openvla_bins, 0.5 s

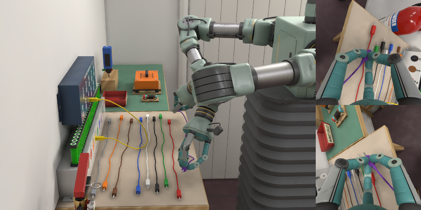R 80 12 1565, -38 48 79, 41 85 -32, 6, tips 0 -7 143, 12 4 145, -12 5 144. L 85 179 1133, -37 89 -25, -40 -40 -82, 5, tips 0 7 143, 11 -4 145, -12 -5 145. Base. Camera 635, 0 -93 -37

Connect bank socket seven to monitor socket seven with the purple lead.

87 115 103 128 69 107 0 128 128 128 128 128 128 128 128 128 89 57 151 127 182 151 0 128 128 128 128 128 128 128 128 128 128 128 128
